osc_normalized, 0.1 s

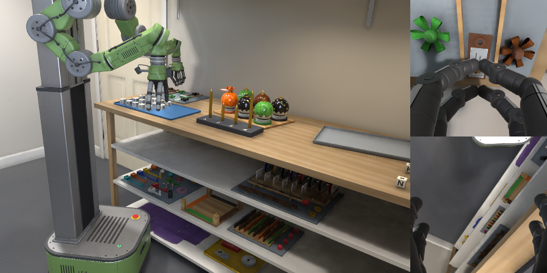R 350 -168 160, 0 0 -100, 0 100 0, 126, tips 18 -74 147, 18 74 147, -18 74 147, -18 -74 147. L 252 786 63, 8 13 -99, -84 54 0, 0, tips 18 7 146, 18 -6 146, -18 -6 146, -18 6 146. Base. Camera 667 -1439 478, -9 94 -33, 99 11 4

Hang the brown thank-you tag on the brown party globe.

[0.000, 0.000, 0.000, 0.000, 0.000, 0.000, -1.00, 0.000, 0.000, 0.000, 0.000, 0.000, 0.000, 0.000, 0.000, 0.000, 0.000, 0.000, 0.000, 0.000, 0.002, -0.044, 0.000, 0.000, 0.000, 1.00, 0.000, 0.000, 0.000, 0.000, 0.000, 0.000, 0.000, 0.000, 0.000, 0.000, 0.000, 0.000, 0.000, 0.000, 0.000]
